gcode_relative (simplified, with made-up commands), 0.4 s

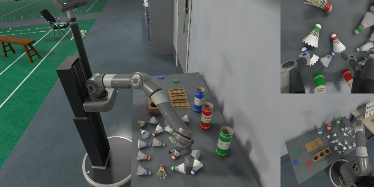R 660 -331 111, 3 29 -96, -42 87 25, 91, tips 0 -58 176, 30 125 157, 0 56 178, -30 125 157. Base. Camera 580 -1069 1133, -16 79 -59, 99 12 -9

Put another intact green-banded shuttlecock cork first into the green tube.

G91 G1 X8.7 Y-43.6 Z-2.4 A1.4 B0.8 C-16.2 S91.2
